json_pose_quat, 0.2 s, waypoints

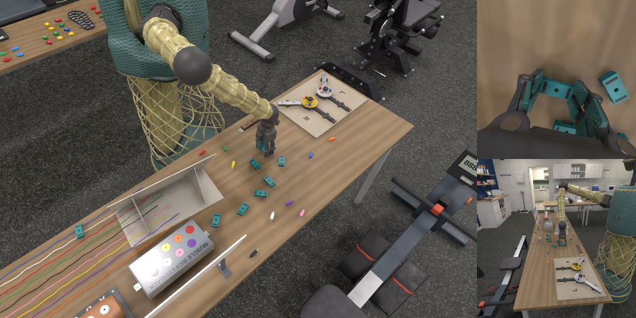R 604 -355 20, 0 0 -100, 75 -66 0, 55. Base. Camera 770 -1349 1232, -17 59 -79, 96 29 0
{"arm": {"position": [0.604, -0.355, 0.020], "rotation": [0.002, -0.912, -0.409, 0.000], "gripper": 0.055}, "base": [0.000, 0.000, 0.000]}

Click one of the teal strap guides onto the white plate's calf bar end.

{"arm": {"position": [0.604, -0.354, 0.026], "gripper": 0.045}}
